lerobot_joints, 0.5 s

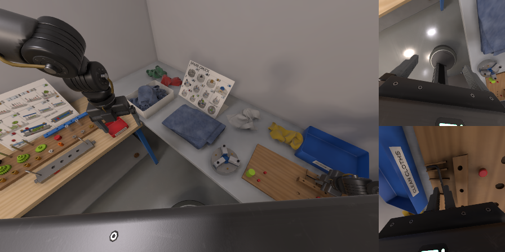R joints 61 92 -130 97 -1 -21 34, 254 -697 58, 34 -27 -90, -71 56 -43, 12. L joints 129 32 -127 128 -59 18 -167, 431 238 369, 0 0 -100, 22 -97 0, 110. Torso joints 923. Base. Camera 124 -4 760, 60 -3 -80, -6 -100 0
{"right_j1.pos": 61.2, "right_j2.pos": 92.0, "right_j3.pos": -129.7, "right_j4.pos": 97.0, "right_j5.pos": -0.6, "right_j6.pos": -21.3, "right_j7.pos": 34.4, "right_grip.pos": 11, "left_j1.pos": 128.9, "left_j2.pos": 31.9, "left_j3.pos": -126.7, "left_j4.pos": 127.6, "left_j5.pos": -59.4, "left_j6.pos": 17.6, "left_j7.pos": -167.3, "left_grip.pos": 100, "t1.pos": 923.1, "forward.pos": 0.0, "left.pos": 0.0, "turn_left.pos": 0.0}

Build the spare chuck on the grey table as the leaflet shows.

{"right_j1.pos": 60.2, "right_j2.pos": 89.6, "right_j3.pos": -130.2, "right_j4.pos": 94.2, "right_j5.pos": 0.0, "right_j6.pos": -19.8, "right_j7.pos": 36.1, "right_grip.pos": 11, "left_j1.pos": 128.9, "left_j2.pos": 31.9, "left_j3.pos": -126.7, "left_j4.pos": 127.6, "left_j5.pos": -59.4, "left_j6.pos": 17.6, "left_j7.pos": -167.2, "left_grip.pos": 100, "t1.pos": 923.1, "forward.pos": 0.0, "left.pos": -0.1, "turn_left.pos": 0.0}
